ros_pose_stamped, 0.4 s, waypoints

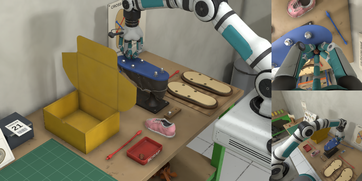R 759 -61 1011, 0 0 -100, 21 -98 0, 22, tips 0 -19 146, 18 -5 147, 11 15 146, -11 16 147, -18 -6 147. Base. Camera -311 1224 1906, 52 -65 -55, -77 -64 3
pose: {position: {x: 0.7585, y: -0.0608, z: 1.0114}, orientation: {x: 0.994, y: 0.105, z: -0.001, w: 0.002}}
gripper: {position: 0.0220}
thumb: {thumb_x: 0.0000, thumb_y: -0.0193, thumb_z: 0.1464}
index: {index_x: 0.0179, index_y: -0.0054, index_z: 0.1470}
middle: {middle_x: 0.0110, middle_y: 0.0147, middle_z: 0.1461}
ring: {ring_x: -0.0112, ring_y: 0.0157, ring_z: 0.1466}
little: {little_x: -0.0178, little_y: -0.0058, little_z: 0.1469}
base: {forward: 0.0000, left: 0.0000, turn_left: 0.000}

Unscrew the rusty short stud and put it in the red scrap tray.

pose: {position: {x: 0.7581, y: -0.0602, z: 1.0099}, orientation: {x: 0.950, y: -0.313, z: 0.000, w: 0.001}}
gripper: {position: 0.0218}
thumb: {thumb_x: 0.0000, thumb_y: -0.0194, thumb_z: 0.1465}
index: {index_x: 0.0183, index_y: -0.0051, index_z: 0.1468}
middle: {middle_x: 0.0110, middle_y: 0.0143, middle_z: 0.1462}
ring: {ring_x: -0.0104, ring_y: 0.0152, ring_z: 0.1458}
little: {little_x: -0.0176, little_y: -0.0058, little_z: 0.1469}
